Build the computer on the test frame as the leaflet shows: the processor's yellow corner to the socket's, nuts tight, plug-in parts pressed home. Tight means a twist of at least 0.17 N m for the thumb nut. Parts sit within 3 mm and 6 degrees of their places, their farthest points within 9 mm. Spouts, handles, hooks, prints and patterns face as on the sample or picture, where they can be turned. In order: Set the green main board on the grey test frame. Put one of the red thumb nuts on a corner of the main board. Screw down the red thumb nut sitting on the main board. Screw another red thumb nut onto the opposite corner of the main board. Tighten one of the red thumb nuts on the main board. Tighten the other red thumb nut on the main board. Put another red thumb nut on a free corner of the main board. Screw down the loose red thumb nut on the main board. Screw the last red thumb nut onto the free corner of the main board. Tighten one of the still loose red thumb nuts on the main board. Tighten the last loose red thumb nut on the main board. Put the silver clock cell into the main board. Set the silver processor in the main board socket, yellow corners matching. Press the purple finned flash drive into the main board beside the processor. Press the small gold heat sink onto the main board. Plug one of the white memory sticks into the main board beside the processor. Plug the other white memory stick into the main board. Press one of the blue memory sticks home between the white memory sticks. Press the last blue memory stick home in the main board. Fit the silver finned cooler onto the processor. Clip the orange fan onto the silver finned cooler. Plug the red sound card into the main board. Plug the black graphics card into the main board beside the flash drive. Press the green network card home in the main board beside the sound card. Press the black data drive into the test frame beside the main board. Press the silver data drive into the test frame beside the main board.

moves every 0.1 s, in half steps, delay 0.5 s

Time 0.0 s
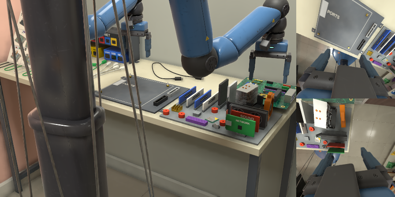C524 R595615541500600500594500466094e534580496 L486615615500600500594500466094e439574552

hold
B502500498
B506501494
B512502489
B518504484
B523505480
B527505476
B530505472
B532505470
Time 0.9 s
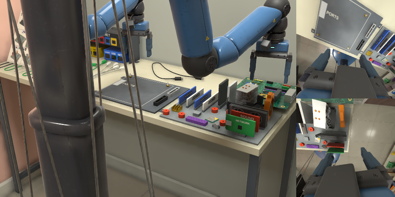C524 R597615541500600500594500465094e534580498 L489614616500600500593500464094e441574555

R501500498 B533505469
B533506469
B532506470
B530505472
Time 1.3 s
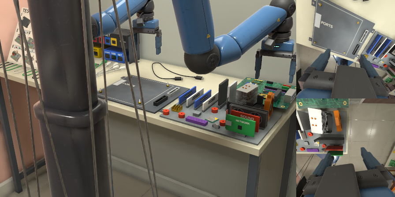C524 R603615543500600500591500458094e537580504 L500615626500600500591500458094e448574568

B527504475
B524504478
B519504482
B513503487
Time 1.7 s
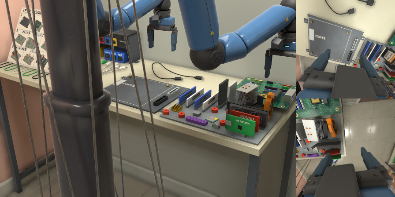C524 R611615543500600500586500449094e542580511 L517615637500600500586500449094e459574584

B508502493
hold
hold
hold
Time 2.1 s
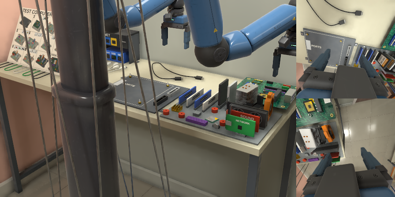C524 R617615544500600500582500443094e545580516 L530615643500600500582500443094e468574594

hold
hold
hold
hold
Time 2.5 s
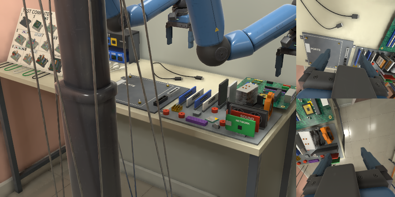C524 R617615544500600500582500442094e546580517 L532615644500600500582500442094e470574596

hold
hold
R499490502502504497460 L490492497500500500460
R502486508503512495460 L479488493500500500460
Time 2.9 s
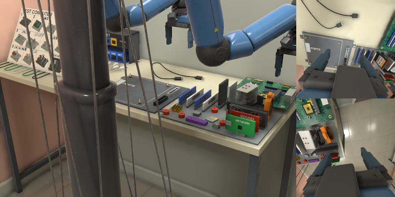C524 R617615544500600500582500442094e546580517 L532615644500600500582500442094e470574596

R504496521501532498460 L452500487500500500460
R504510532498552503500 L421520480
R504520541500566504500 L399530475500500500460
R507524548501576503460 L388534470500500500460
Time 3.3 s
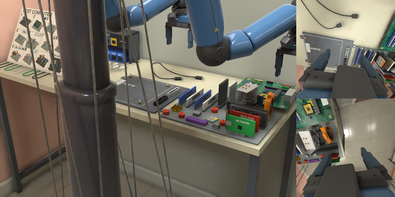C524 R617614544501600500581500441094e546580517 L531614644500600500582500442094e470574596

R508526551500582500461 L383536467500500500474
R508526551501584498500 L383536467
R508524551501582498500 L387534468
R508526551500582500500 L395538470
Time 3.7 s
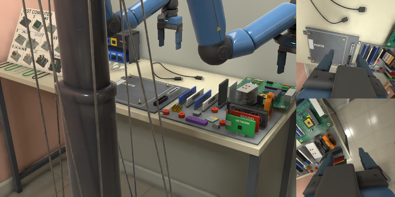C524 R619616551500600500555500416067e548579520 L515617640500600500582500442058e457579588

R510526552502584501500 L422546479
R510526552503584499500 L451552488
R509526553501582498500 L478544494
R509526553500582500500 L492530498
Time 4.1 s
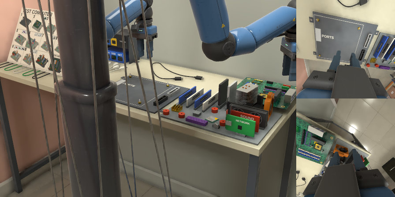C524 R620622562500600499494499400028e552578524 L489625633501600500582499442032e439582572

R510524552500584500500 L500514500
R508524551500584500500
R508524551501582498500 L500500500
R508524551503582499500
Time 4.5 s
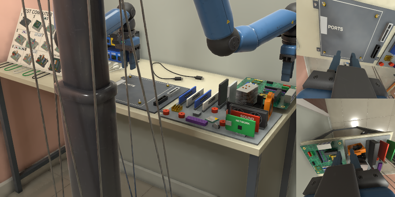C524 R622628574500600500436500423028e556575530 L477635629500600500582500442032e433581563

R508524551503584499500
R508526551500582500500
R506526545500572500500
R506526538501560498500
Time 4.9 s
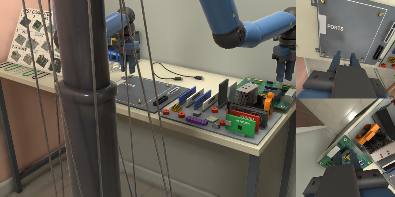C524 R624634586500600499403500477028e561571537 L477637629500600500582500442032e433581562

R505534524501540498500
R502538513500520500500
R500526504502508501500
R500512500
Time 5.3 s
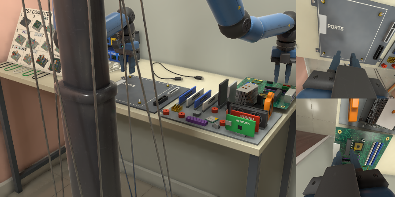C524 R626640597500600500407500537028e567565545 L477637629500600500582500442032e433581562

hold
hold
hold
hold
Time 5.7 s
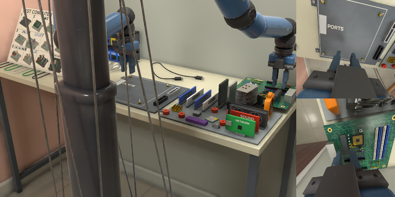C524 R627647600500600500416500555028e571561550 L477637629500600500582500442032e433581562

hold
R500516500498500499500
R501530503
R501530503
R500524500
R500514500
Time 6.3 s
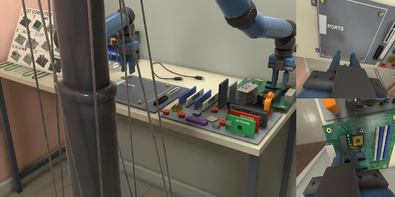C524 R627648600500600500416500555028e571561550 L477637629500600500582500442032e433581562

hold
hold
hold
hold
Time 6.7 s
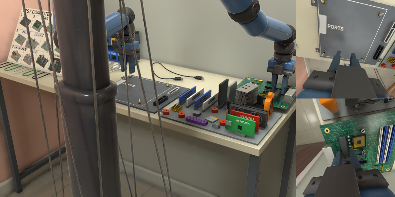C524 R627653600500600499416500555028e575555554 L477637629500600500582500442032e433581562

R500500500500500500480
hold
hold
hold
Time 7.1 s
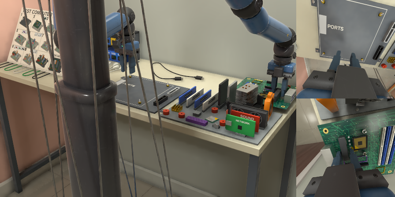C524 R627655600500600500416500555028e576554555 L477637629500600500582500442032e433581562

hold
hold
R500498500
R500488500
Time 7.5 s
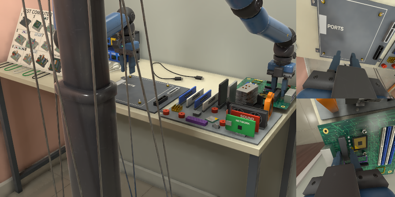C524 R627655601500600500416500555022e576554555 L477637629500600500582500442032e433581562

R500474500
R500454500
R498436499
R498430499
R498432499
